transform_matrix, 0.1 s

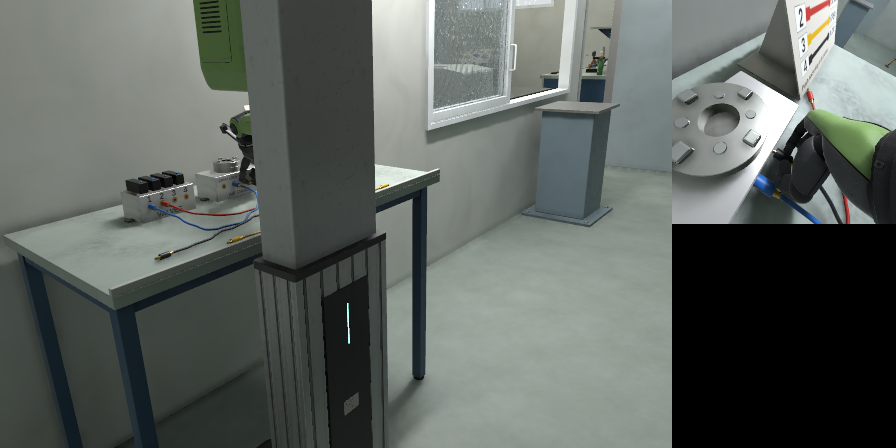R 583 -387 893, 17 31 -93, 9 -95 -30, 1, tips 16 35 105, 18 58 107, 7 45 63, -10 44 55. Base. Camera -803 718 1343, 64 -70 -32, -75 -66 -4
matrix: 0.981 0.094 0.171 0.583 0.036 -0.949 0.315 -0.387 0.192 -0.302 -0.934 0.893; gripper: 0.001; thumb: 0.016 0.035 0.105; index: 0.018 0.058 0.107; middle: 0.007 0.045 0.063; ring: -0.010 0.044 0.055
base: 0.000 0.000 0.000

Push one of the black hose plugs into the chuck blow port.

matrix: 0.976 0.105 0.192 0.594 0.038 -0.946 0.320 -0.384 0.215 -0.305 -0.928 0.899; thumb: 0.021 0.056 0.092; index: 0.023 0.037 0.093
